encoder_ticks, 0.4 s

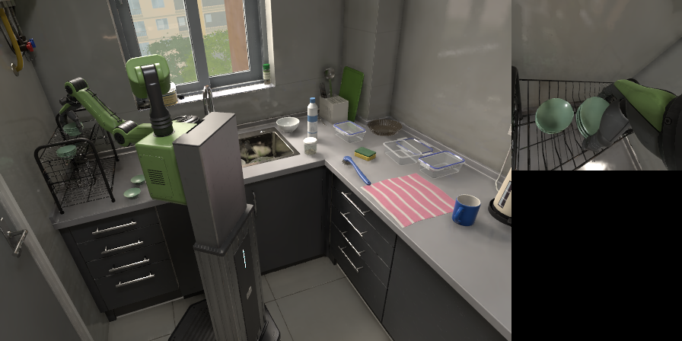R joints 77 4 60 -101 1, 729 -201 1170, 0 0 -100, 100 -9 0, 71, tips 15 4 125, 24 91 125, 6 89 125, -10 43 56. Torso joints 679. Base. Camera -607 781 1710, 36 -78 -51, -93 -37 -8
2929,2095,2734,901,2065,71,15,4,125,24,91,125,6,89,125,-10,43,56,679,0,0,2048

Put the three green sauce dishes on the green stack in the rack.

2937,2096,2704,920,2064,57,16,27,124,23,79,126,6,79,124,-10,43,56,679,-35,0,2067
